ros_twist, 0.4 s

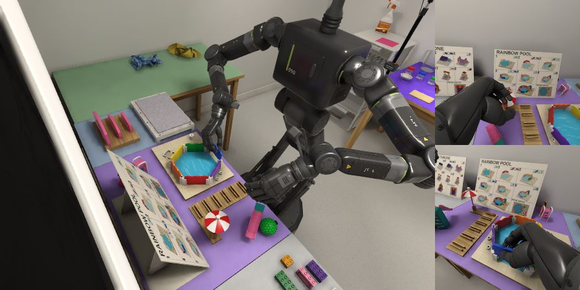R 396 -63 96, 1 54 -84, 99 8 6, 2, tips 15 38 124, 21 56 125, 4 54 125, -12 54 121, -27 51 109. L 488 242 263, 16 -62 -76, -97 -26 0, 18, tips 15 -30 125, 21 -63 125, 4 -63 126, -12 -63 122, -27 -65 109. Base. Camera 884 550 884, -45 -56 -70, -82 56 8

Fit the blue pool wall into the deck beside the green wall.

right_twist: {linear: {x: -0.001, y: -0.011, z: -0.022}, angular: {x: 0.15, y: 0.02, z: -0.01}}
right_gripper: {position: 0.000}
right_thumb: {thumb_x: 0.000, thumb_y: 0.000, thumb_z: 0.000}
right_index: {index_x: 0.000, index_y: 0.000, index_z: 0.000}
right_middle: {middle_x: 0.000, middle_y: 0.000, middle_z: 0.000}
right_ring: {ring_x: 0.000, ring_y: 0.000, ring_z: 0.000}
right_little: {little_x: 0.000, little_y: 0.000, little_z: 0.000}
left_twist: {linear: {x: 0.000, y: 0.000, z: 0.000}, angular: {x: 0.00, y: 0.00, z: 0.00}}
left_gripper: {position: 0.017}
left_thumb: {thumb_x: 0.000, thumb_y: 0.000, thumb_z: 0.000}
left_index: {index_x: 0.000, index_y: 0.000, index_z: 0.000}
left_middle: {middle_x: 0.000, middle_y: 0.000, middle_z: 0.000}
left_ring: {ring_x: 0.000, ring_y: 0.000, ring_z: 0.000}
left_little: {little_x: 0.000, little_y: 0.000, little_z: 0.000}
cmd_vel: {linear: {x: 0.000, y: 0.000}, angular: {z: 0.000}}
